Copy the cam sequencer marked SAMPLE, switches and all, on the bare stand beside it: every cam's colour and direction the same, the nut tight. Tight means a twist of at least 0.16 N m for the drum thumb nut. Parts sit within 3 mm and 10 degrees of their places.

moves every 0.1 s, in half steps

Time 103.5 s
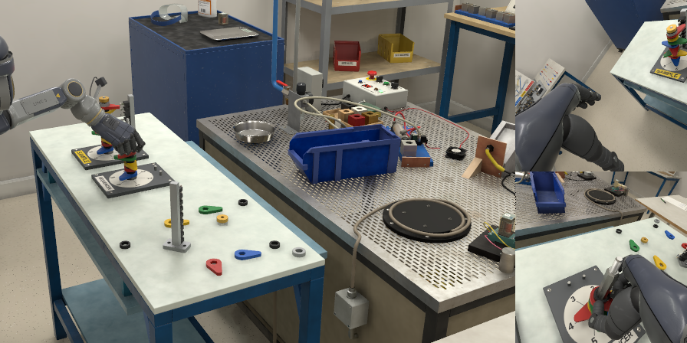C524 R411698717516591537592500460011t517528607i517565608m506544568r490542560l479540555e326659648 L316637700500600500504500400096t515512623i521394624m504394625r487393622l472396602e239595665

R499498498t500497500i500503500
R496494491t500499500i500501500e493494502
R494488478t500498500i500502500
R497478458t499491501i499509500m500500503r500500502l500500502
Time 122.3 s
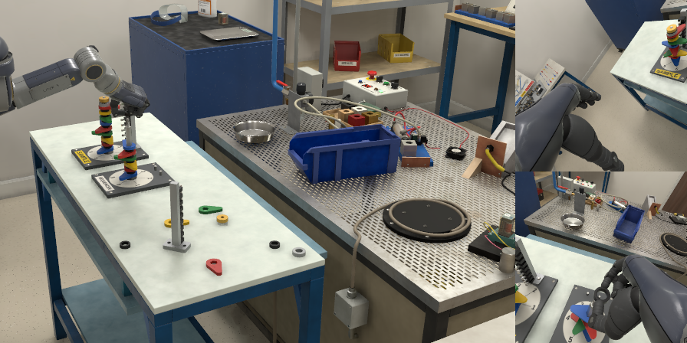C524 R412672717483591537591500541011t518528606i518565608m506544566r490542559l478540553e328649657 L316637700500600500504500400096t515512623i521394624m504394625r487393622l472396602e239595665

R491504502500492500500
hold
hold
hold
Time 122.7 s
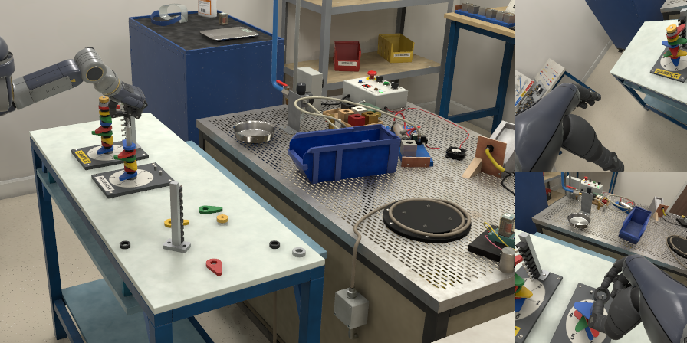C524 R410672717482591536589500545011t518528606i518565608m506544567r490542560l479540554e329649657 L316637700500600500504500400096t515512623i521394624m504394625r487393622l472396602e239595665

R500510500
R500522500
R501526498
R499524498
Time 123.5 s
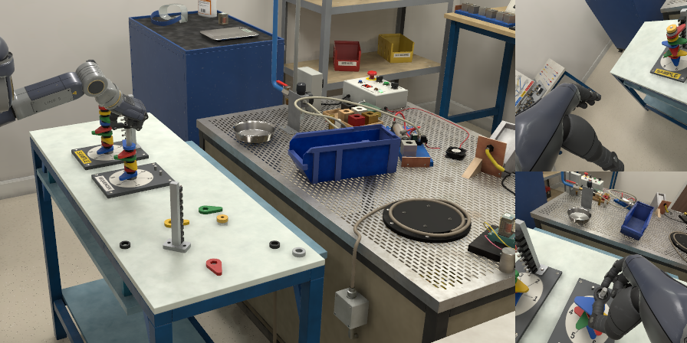C524 R411682717482591536590500545011t518528606i518565608m506544567r490542560l479540554e329654654 L316637700500600500504500400096t515512623i521394624m504394625r487393622l472396602e239595665

R499526498
R499528498
R499532498
R498536499
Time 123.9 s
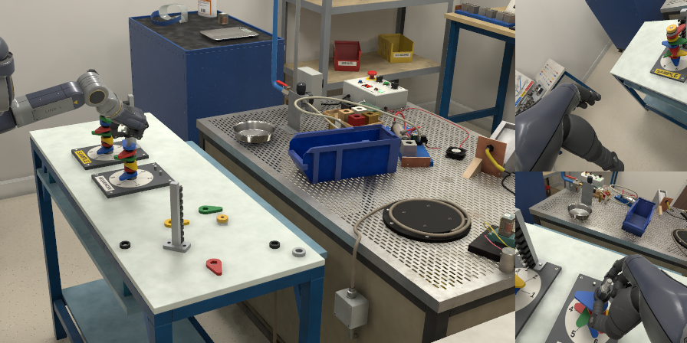C524 R411689718482591536590500545011t518528606i518565608m506544567r490542560l479540554e329657652 L316637700500600500504500400096t515512623i521394624m504394625r487393622l472396602e239595665

R501532498e502508492
R499524498
R499516498
R499510498
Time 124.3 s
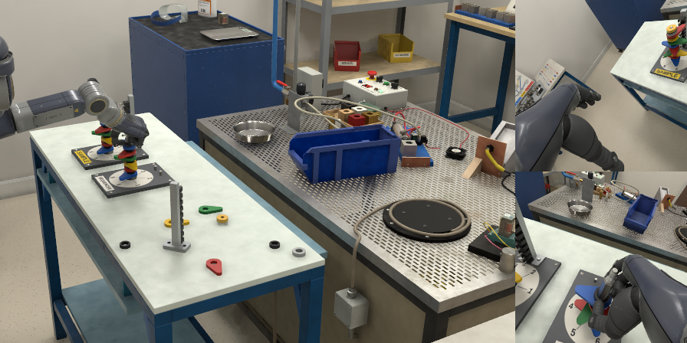C524 R411694718482591536589500545011t518528606i518565608m506544567r490542560l479540554e329659650 L316637700500600500504500400096t515512623i521394624m504394625r487393622l472396602e239595665

hold
hold
hold
R499500498i500498500
Rt499500500i500499500
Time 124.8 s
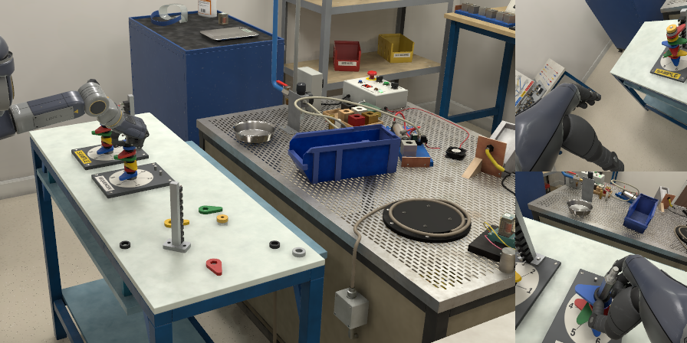C524 R411694718482591536590500545011t518528606i517565608m506544567r490542560l479540554e329660650 L316637700500600500504500400096t515512623i521394624m504394625r487393622l472396602e239595665

Rt500498500i500502500
R501496496t500499500i500501500
R506492485t500498500i500502500
R516486471t500497500i500502500
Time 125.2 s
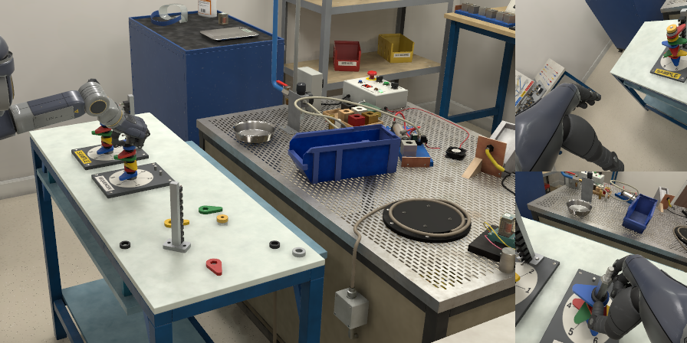C524 R412693716482591536589500545014t518527606i517567608m506544567r490542560l479540554e329660650 L316637700500600500504500400096t515512623i521394624m504394625r487393622l472396602e239595665

R529484454t499490501i499510499m500499503r500500502l500500502
R542484439500496500500t498491501m500499505r500498503
R557492429500488500500t498494500i499507500m500499505r500499505e552512516
R570500426500478500500m500500504r500499503l500500502
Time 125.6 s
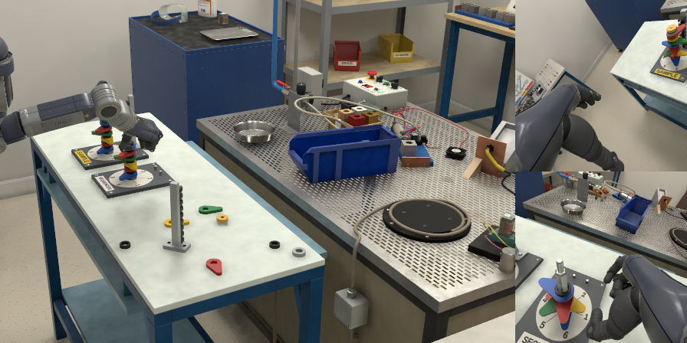C524 R422691703480591535587500550027t516517607i516576607m506543572r490540564l478540556e336662651 L316637699500600500504500400096t515512623i521394624m504394625r487393622l472396602e239595665

R576510428499472502500t500499499
R579518431499468502500r500500502l500500502
R580524435502468501500
R582530437501468498500e614500500
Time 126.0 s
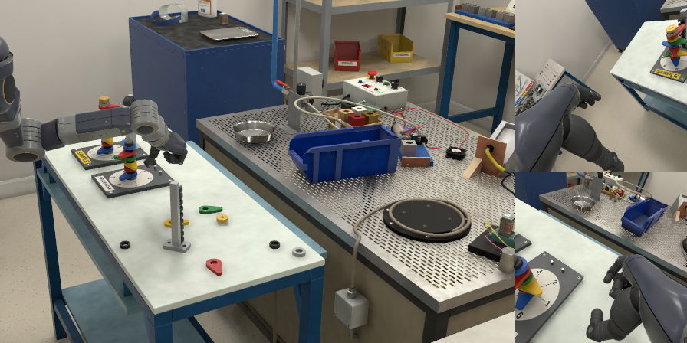C524 R439696688472591529572501569028t516517606i516576608m506543574r490540566l478540559e359665654 L316637700500600500504500400096t515512623i521394624m504394625r487393622l472396602e239595665

R580536441501468498500l501499501e616492492
R580538443500468500500
R577542446500468500500
R571544451500466500500
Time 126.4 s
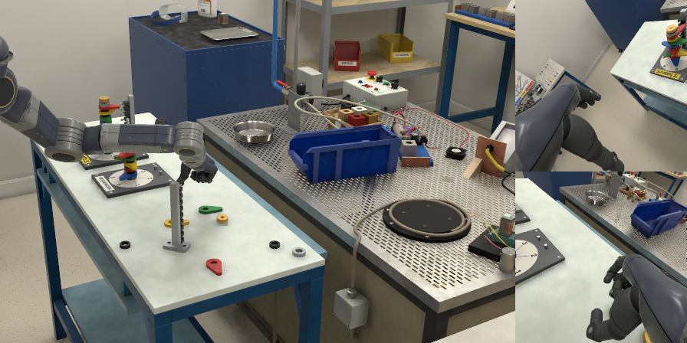C524 R457705676465591521552501585028t516517606i516576608m506543574r490540566l479539559e385663650 L316637700500600500504500400096t515512623i521394624m504394625r487393622l472396602e239595665

R556542462501468498500
R541536472501472498500
R526532482501478498500
R513526489501484498500
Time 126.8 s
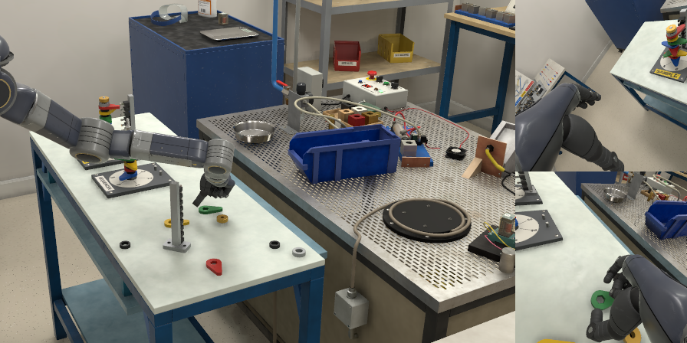C524 R465714671461591513534501594028t516517606i516576608m506543574r490540566l479539559e402660641 L316637700500600500504500400096t515512623i521394624m504394625r487393622l472396602e239595665

R504514495
R501502496
R499498498
hold
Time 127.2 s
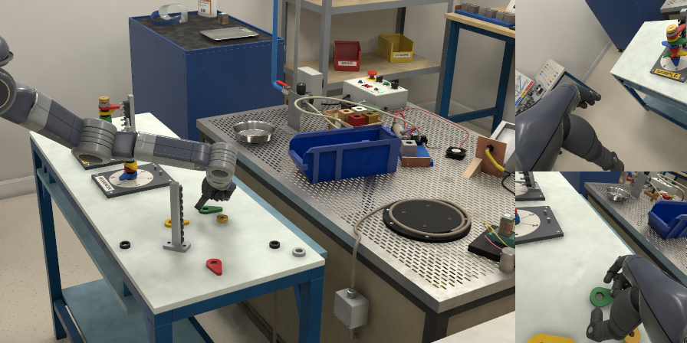C524 R465715670462591513533500595028t516517606i516576608m506543574r490540566l479539559e404659639 L316637700500600500504500400096t515512623i521394624m504394625r487393622l472396602e239595665

hold
hold
hold
R498496499
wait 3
R500516506
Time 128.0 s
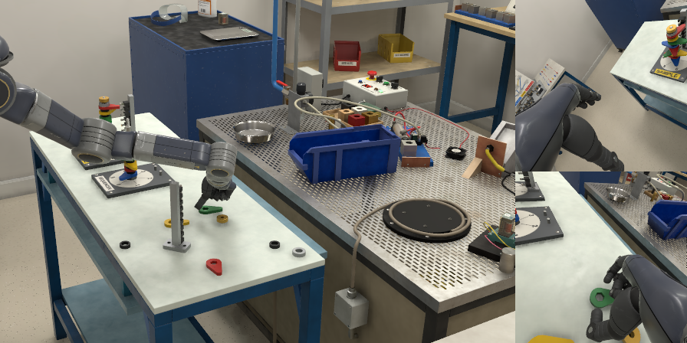C524 R465715671462591513533500594028t516517606i516576608m506543574r490540566l479539559e404659640 L316637700500600500504500400096t515512623i521394624m504394625r487393622l472396602e239595665

R501532513
R502532509
R501524502
R500514500
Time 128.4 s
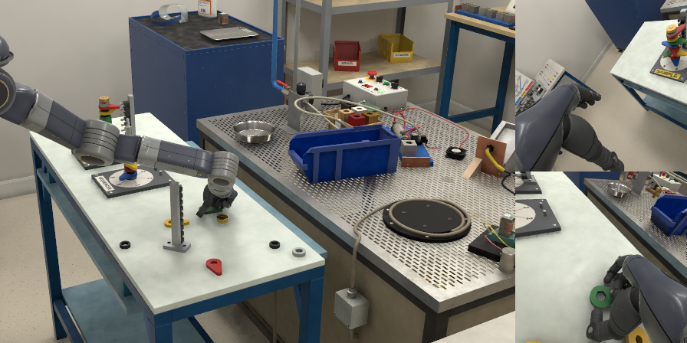C524 R466722673461591513533501595028t516517606i516576608m506543574r490540566l479539559e406659637 L316637700500600500504500400096t515512623i521394624m504394625r487393622l472396602e239595665

R498508499t500504500i500496500
Rt501505500i501495500
R497502497i501495500
Rt501503500i501495500
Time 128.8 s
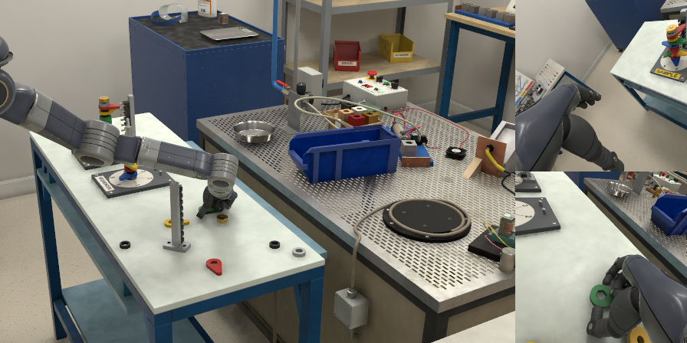C524 R466723673462592513533500594021t517521607i517571608m506543574r490540566l479539559e406660637 L316637700500600500504500400096t515512623i521394624m504394625r487393622l472396602e239595665

Ri500495500
Rt500498500i500499500
Rt499500499i500498498m500500499r500500499l500500499
R497500497t500504499i501496498m500500497r500500497l500500497
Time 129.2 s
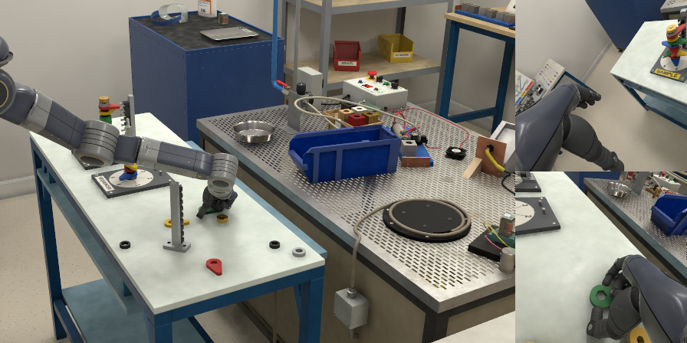C524 R466723673462592513533500594021t517521606i517569607m506544573r490540566l479539559e406660637 L316637700500600500504500400096t515512623i521394624m504394625r487393622l472396602e239595665

R496490499t500506499i501494498l501500497
R494476500m500500497r500500497
R486456506502508501500t501507498i501493498m500500497r500500497l501501498
R475438514502518501500m500500497l501501498e452504545
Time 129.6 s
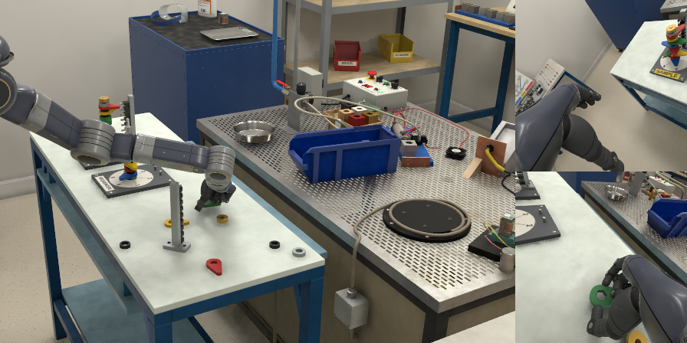C524 R465716674463591515537500593019t517522607i517569608m506544569r490540562l479540556e403660640 L316637700500600500504500400096t515512623i521394624m504394625r487393622l472396602e239595665

R463430523499526502500t500505498i501494498m500500497r500500497l500500498
R454428533499532502500t500506498i501493498m500500497r500500497l500500498
R445430541500536500500i501492498m500500497l500500498
R438430545500536500500i501492497m500500497r500501497l500501498
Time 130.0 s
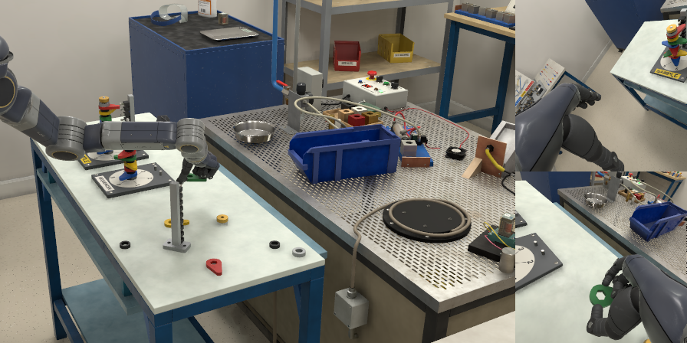C524 R454701683468592524559500581019t517523607i517569608m506544566r490540559l479540553e385662651 L316637700500600500504500400096t515512623i521394624m504394625r487393622l472396602e239595665

R433432548500534500500m500500497l500501498e401498537
R430436549499534502500m500501498
R430438551499534502500r500501499l500501499
R429440553500534500500
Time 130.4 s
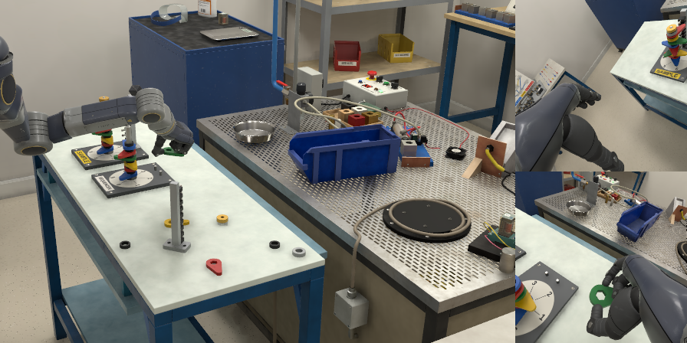C524 R440687694475591531578500563019t517523607i517569608m506544563r490541557l478541551e363662657 L316637700500600500504500400096t515512623i521394624m504394625r487393622l472396602e239595665

R426444557500534500500
R424448556500534500500m500501499r500501499e404480503
R425450554500534500500e407474497
R430456551500536500500
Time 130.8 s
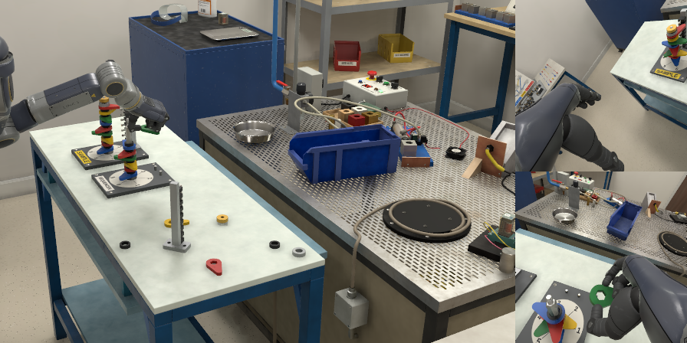C524 R424676707484592537592500540020t517523607i517569608m506545562r490542556l478542551e342658657 L316637700500600500504500400096t515512623i521394624m504394625r487393622l472396602e239595665

R435464547500536500500r499501499
R443472542500536500500
R456482533500534500500
R466492524500530500500
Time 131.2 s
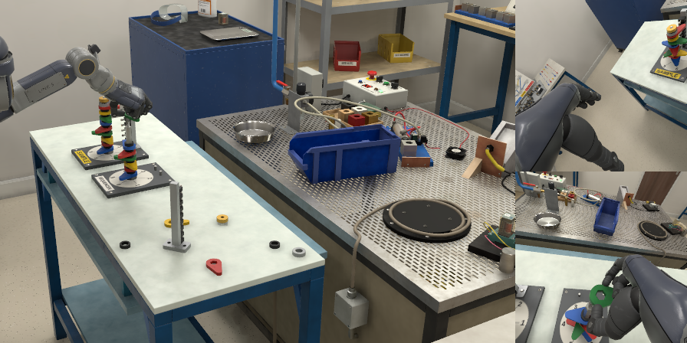C524 R413672716494592540599500515020t517523607i517569608m506545562r489543556l478542551e328654654 L316637700500600500504500400096t515512623i521394624m504394625r487393622l472396602e239595665

R477500515500524500500
R487504509500516500500t499504498i501494498r500501500
R495504503500508500500t499502499i501496499m500499501
Rm500499502r500500501l501500501
